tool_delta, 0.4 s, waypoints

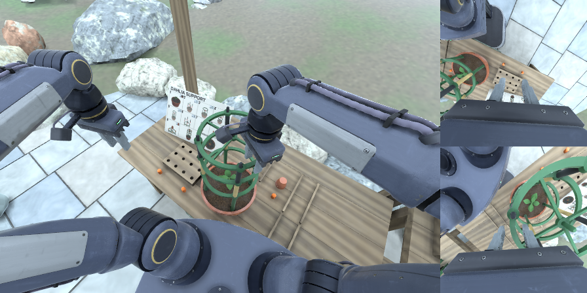R 88 404 240, 0 100 0, -40 0 92, 38. L -287 406 300, 0 100 0, -96 0 28, 36. Base. Camera 900, 0 81 58, 100 0 0

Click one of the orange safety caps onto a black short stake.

R483500480500500492508
